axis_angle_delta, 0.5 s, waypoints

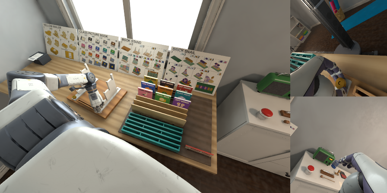R 501 -405 378, 53 0 -85, 85 0 53, 96, tips 15 -12 123, 21 106 124, 4 106 125, -13 107 122, -28 104 102. L 262 561 49, 0 0 -100, 48 88 0, 20, tips 17 -28 124, 24 -62 125, 6 -63 125, -10 -43 56, -22 -41 51. Base. Head 37 52. Camera 110 44 751, 49 36 -79, 60 -80 0

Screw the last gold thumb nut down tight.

right position: 0.0 0.0 0.0; rotation: -0.86 0.43 0.27 0.2; thumb: 0.0 0.0 0.0; index: 0.0 0.0 0.0; middle: 0.0 0.0 0.0; ring: 0.0 0.0 0.0; little: 0.0 0.0 0.0
left position: 0.1 0.0 0.0; rotation: 0.00 0.00 1.00 3.9; gripper: 3.4; thumb: -0.2 0.6 0.0; index: 0.0 -0.9 0.0; middle: 0.0 -0.8 0.0; ring: 0.0 0.1 0.4; little: 0.1 0.2 0.5
base: 0.0 0.0 0.0
